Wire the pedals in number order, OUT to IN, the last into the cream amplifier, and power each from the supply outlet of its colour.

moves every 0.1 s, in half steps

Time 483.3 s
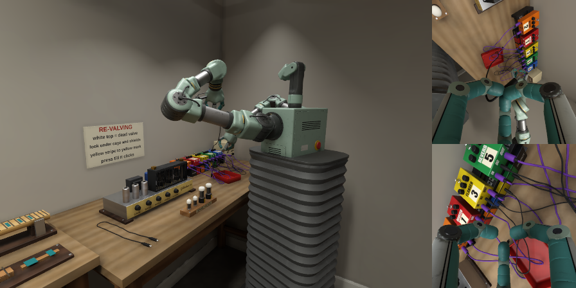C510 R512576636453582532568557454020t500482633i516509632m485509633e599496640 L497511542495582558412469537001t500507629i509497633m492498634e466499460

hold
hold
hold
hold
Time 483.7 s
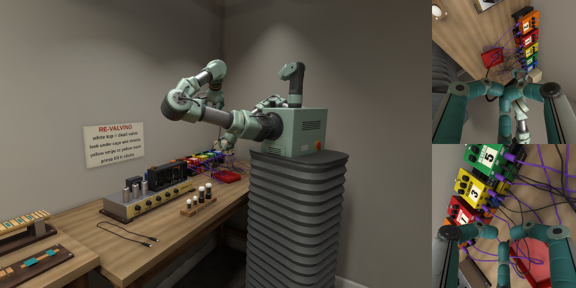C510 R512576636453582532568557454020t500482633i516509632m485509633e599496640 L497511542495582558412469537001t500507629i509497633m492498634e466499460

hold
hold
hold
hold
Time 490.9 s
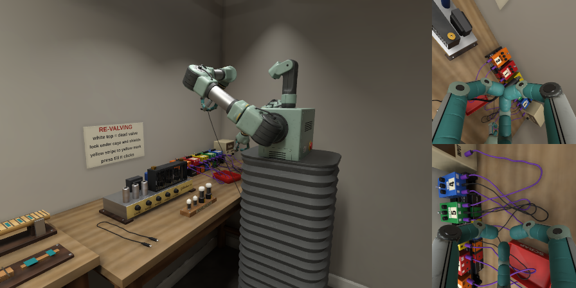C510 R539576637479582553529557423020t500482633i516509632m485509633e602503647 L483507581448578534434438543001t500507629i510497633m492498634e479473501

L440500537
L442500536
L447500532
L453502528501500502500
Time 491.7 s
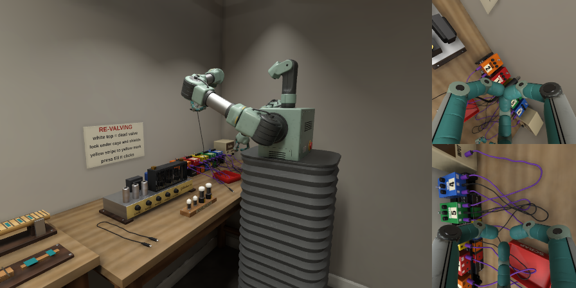C510 R539576637479582553529557423020t500482633i516509632m485509633e602503647 L468508591447578534435437543001t500507629i510497633m492498634e476482507

hold
L500498497
hold
hold
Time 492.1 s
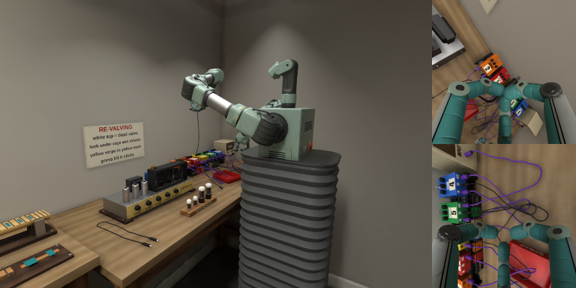C510 R539576637479582553529557423020t500482633i516509632m485509633e602503647 L468508591447578534435437543001t500507629i510497633m492498634e476482507

hold
hold
R498496494 L500498493
L498498491
R498496494
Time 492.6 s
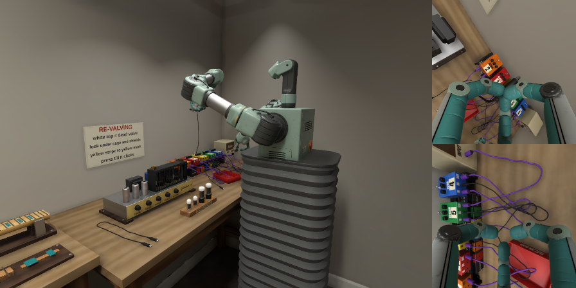C510 R539576637479582553529557423020t500482633i516509632m485509633e602503647 L467508591447578534435437543001t500507629i510497633m492498634e476482507

hold
L501496494
hold
hold
R490494500 L505508496
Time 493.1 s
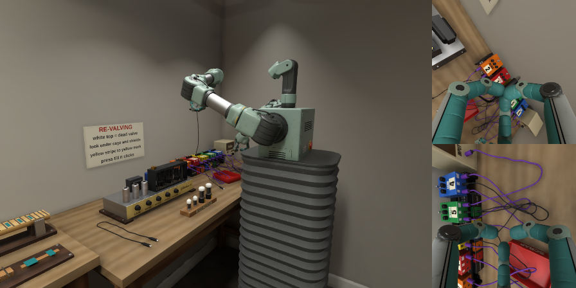C510 R539575637479582553529557423020t500482633i516509632m485509633e601503647 L467508591447578534435437543001t500507629i510497633m492498634e476482507

R475490504 L507524500
R450482510 L514550502499500498500
R426474515 L519572506
R402466523 L527598510498502497500
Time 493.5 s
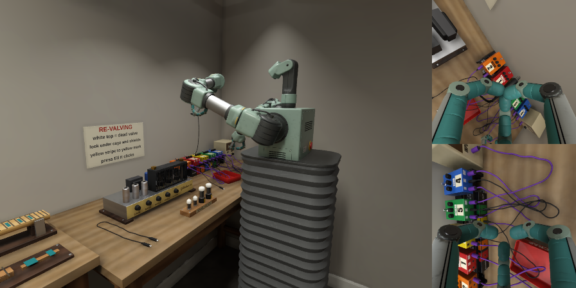C510 R530573639480582553529557423020t500482633i516509632m485509633e597501647 L469517592448578534435438543001t500507629i510497633m492498634e475485507

R383460528 L531616512
R373456530 L537628512498502497500
R371456532 L538632514
R382458529 L540634513499502496500e492588533
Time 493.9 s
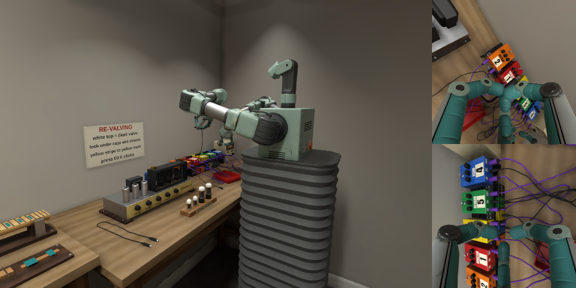C510 R510567645480582553529557423020t500482633i516509632m485509633e584498643 L475538594449579533434439544001t500507629i510497633m492498634e473495512

R398462524 L540634513e495594534
R422470516 L537634512498502497500e500602537
R444478512 L538634514e506602538
R469486506 L538634514498502497500
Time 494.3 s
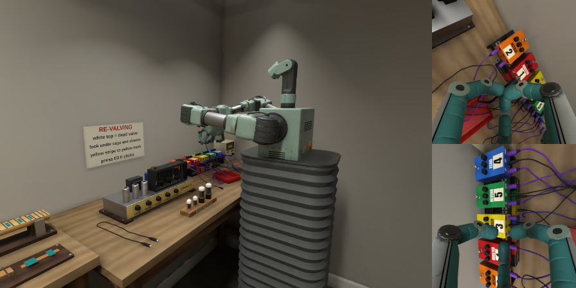C510 R497562648480582553529557423020t500482633i516509632m485509633e574497640 L480560597451581533434441545001t500508629i509497633m492498634e473510517

L540632513
L536620511
L532604509500500497500
L522578506500500497500
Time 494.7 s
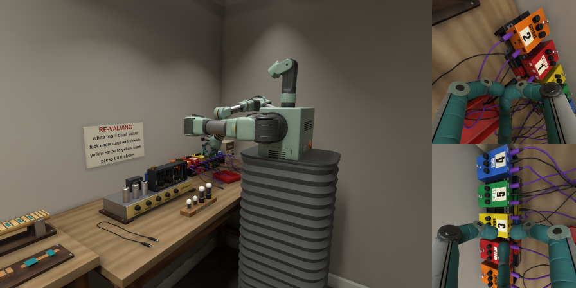C510 R496562648479582553529557423020t500482633i516509632m485509633e573497639 L486580600452581533433442546001t500508629i509497633m492498634e475524522

L515554504
L508530501
hold
L502502496
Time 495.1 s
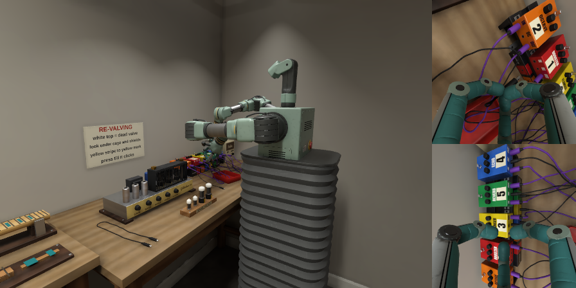C510 R496562648479582553529557423020t500482633i516509632m485509633e573497639 L487586600452582533433442546001t500508629i509497633m492498634e477530523

hold
hold
hold
hold
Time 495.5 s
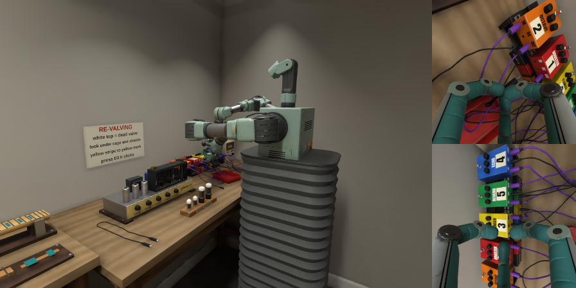C510 R496562648479582553529557423020t500482633i516509632m485509633e573497639 L487586600453582533433442546001t500508629i509497633m492498634e476530523

hold
hold
hold
hold
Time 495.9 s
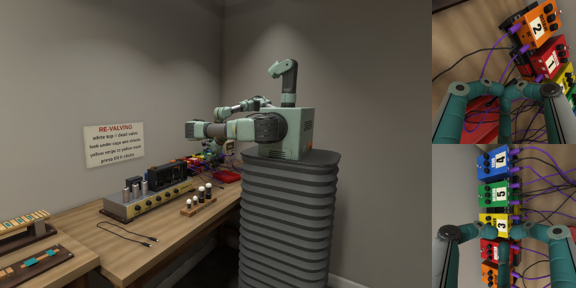C510 R496562648479582553529557423020t500482633i516509632m485509633e573497639 L487586600453582533433442546001t500508629i509497633m492498634e476530523

B500498500
B499490500
B498476500
B497463500
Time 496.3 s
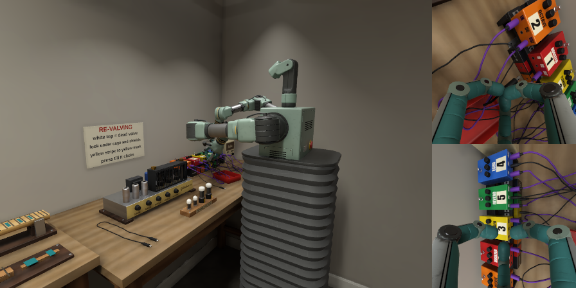C510 R498562651480582554529557424020t500482633i516509632m485509633e576497643 L490586604453582533432442546001t500508629i509497633m492498634e479530527

B496454499
B496452499
L504498502498500501500 B497457499
B498469499
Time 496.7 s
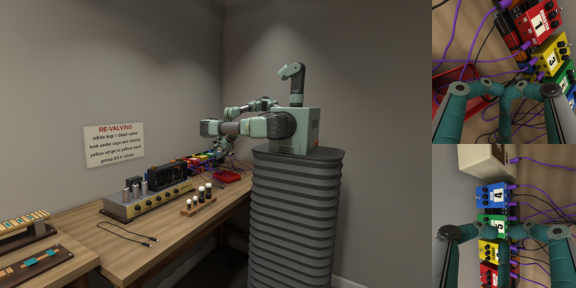C510 R513563671479582553528557423020t500482633i516509632m485509633e588497658 L505586623452582532433442547001t500507629i510497633m492498634e491530542

B498484500
hold
hold
hold
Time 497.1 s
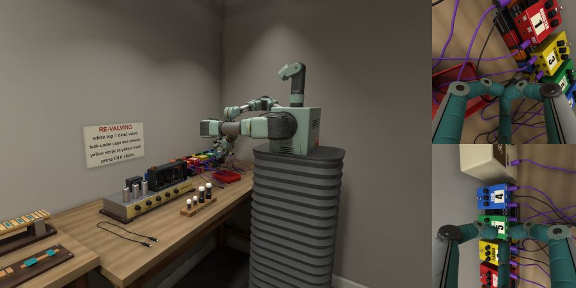C510 R512561669480582554529557423020t500482633i516509632m485509633e589497661 L503586621453582533432442546001t500508629i510497633m492498634e493530544

hold
hold
hold
hold
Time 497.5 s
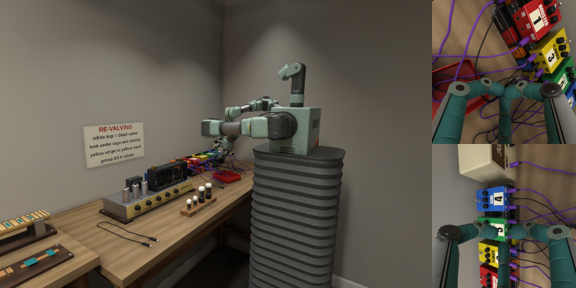C510 R514562671479582553529557423020t500482633i516509632m485509633e590497661 L505586623452582532433442547001t500507629i510497633m492498634e494530546

hold
hold
hold
hold
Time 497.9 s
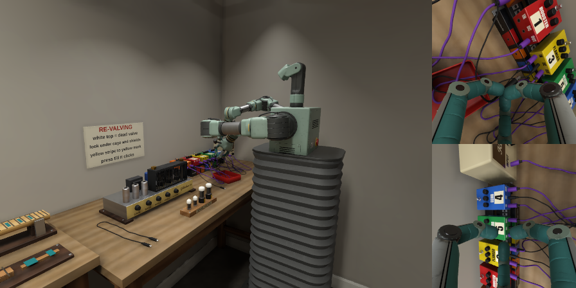C510 R513562670480582553529557423020t500482633i516509632m485509633e590497661 L504586622453582532433442546001t500507629i510497633m492498634e493530545

hold
hold
hold
hold
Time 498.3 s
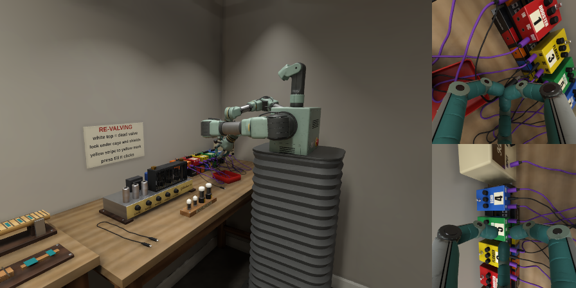C510 R513562671479582553529557423020t500482633i516509632m485509633e590497661 L505586623452582532433442547001t500507629i510497633m492498634e494530545

hold
R505506496 L494506499
R512518499 L488518507
R524538502 L479540516
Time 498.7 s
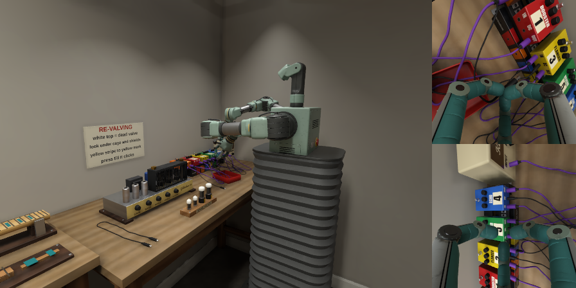C510 R514564670479582553529557423020t500482633i516509632m485509633e590498662 L503588623452582532433442547001t500508629i509497633m492498634e494531545

R535556506 L472560523500498500500
R546578508 L466578528
R553590510 L462588529
R552592509 L460586527
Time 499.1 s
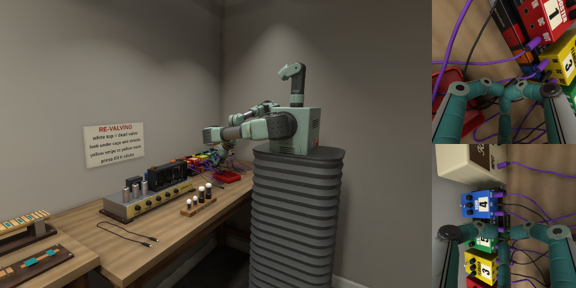C510 R521577672480582553529557423020t500482633i516509632m485509633e594504665 L497600628452582531432443546001t500508629i509497633m492498634e496540546

R546580508 L464578525
R536562505 L466562521
R527542502 L470546517
R517522500 L478530511
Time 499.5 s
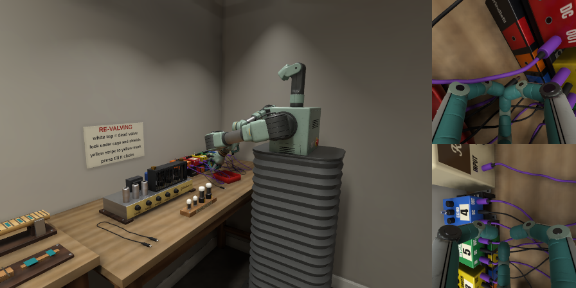C510 R526587674479582553529557423020t500482633i516509632m485509633e599512667 L492611632452582532432443546001t500508629i509497633m492498634e499547547

L485520506
L493512500
R500498497 Lt500492496
hold
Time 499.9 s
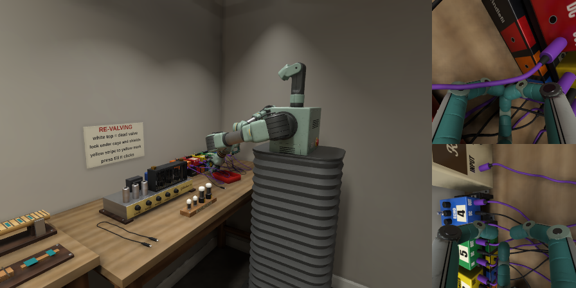C510 R527588674479582553529557423020t500482633i516509632m485509633e599513668 L490613633452582532432442546001t500508629i509498633m492498634e500549548

L502502496
hold
hold
hold
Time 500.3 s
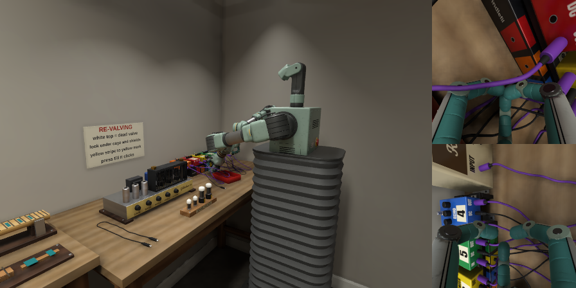C510 R527588674479582553529557423020t500482633i516509632m485509633e599513668 L490613633452582532433442546001t500508629i509498633m492498634e501549548

hold
hold
hold
hold
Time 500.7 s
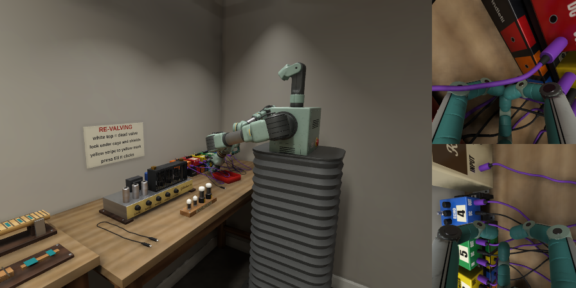C510 R527588674479582553529557423020t500482633i516509632m485509633e599513668 L490613633452582532433442546001t500508629i509498633m492498634e501549548

hold
hold
hold
hold
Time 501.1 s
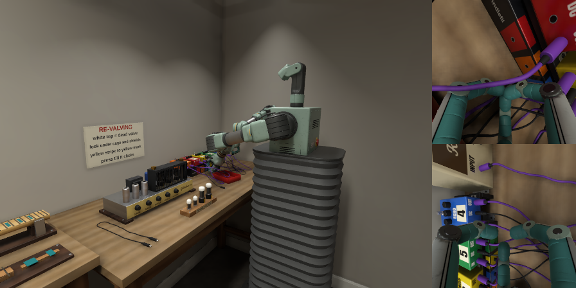C510 R527588674479582553529557423020t500482633i516509632m485509633e599513668 L490613633452582532433442546001t500508629i509498633m492498634e501549548

hold
hold
hold
hold
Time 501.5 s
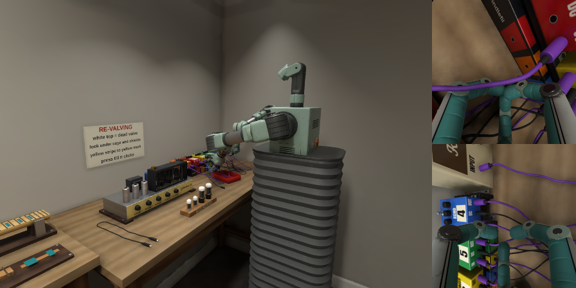C510 R527588674479582553529557423020t500482633i516509632m485509633e599513668 L490613633452582532433442546001t500508629i509498633m492498634e501549548

hold
hold
hold
hold
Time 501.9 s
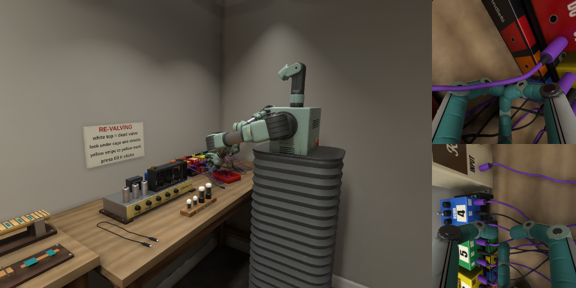C510 R527588674479582553529557423020t500482633i516509632m485509633e599513668 L490613633452582532433442546001t500508629i509498633m492498634e501549548

hold
hold
hold
hold
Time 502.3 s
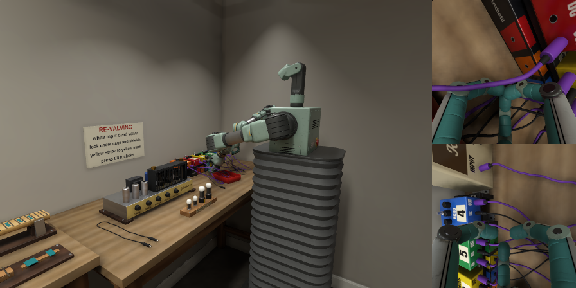C510 R527588674479582553529557423020t500482633i516509632m485509633e599513668 L490613633452582532433442546001t500508629i509498633m492498634e501549548

hold
hold
hold
hold
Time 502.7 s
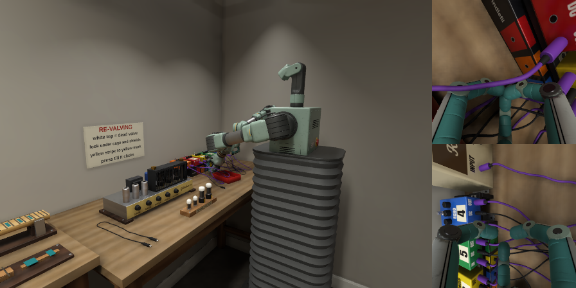C510 R527588674479582553529557423020t500482633i516509632m485509633e599513668 L490613633452582532433442546001t500508629i509498633m492498634e501549548

hold
hold
hold
hold
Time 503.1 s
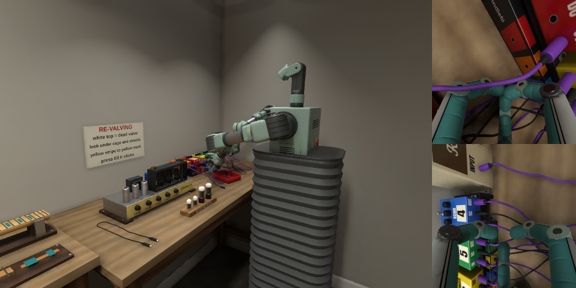C510 R527588674479582553529557423020t500482633i516509632m485509633e599513668 L490613633452582532433442546001t500508629i509498633m492498634e501549548

hold
hold
hold
hold
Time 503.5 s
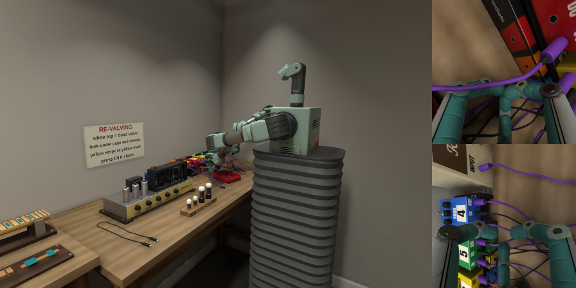C510 R527588674479582553529557423020t500482633i516509632m485509633e599513668 L490613633452582532433442546001t500508629i509498633m492498634e501549548

L494502499
L487502502
L481502504502498499500
L481502504
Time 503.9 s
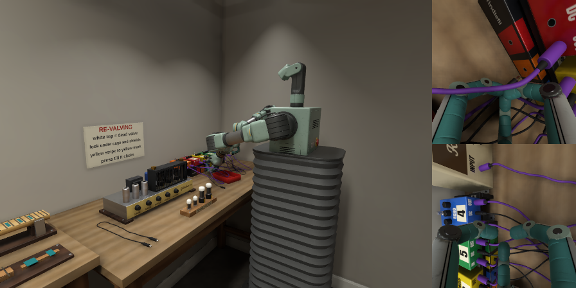C510 R527588674479582553529557423020t500482633i516509632m485509633e599513668 L488613634452582532432442546001t500508629i509497633m492498634e501549548

L487500502
L492498499i482507485
hold
hold
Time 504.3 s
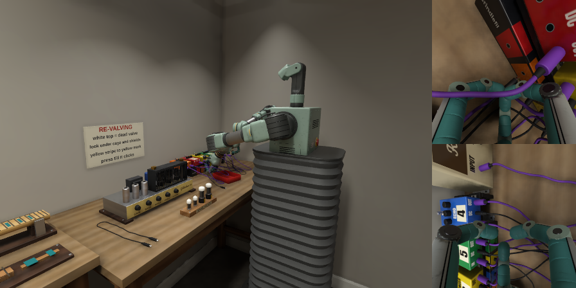C510 R527588674479582553529557423020t500482633i516509632m485509633e599513668 L487613635452582532432442545001t500507629i509497634m492497634e501549548

L499496496499500498500
L498494497497502500500
L491494502
L488496507
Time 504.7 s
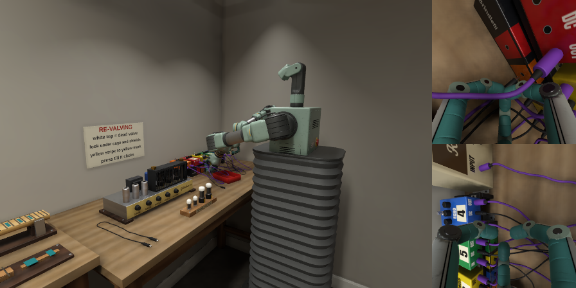C510 R527588674479582553529557423020t500482633i516509632m485509633e599513668 L486613635453582532432443546001t500507629i509497634m492497634e501548548

L484496509
L486496508
hold
hold
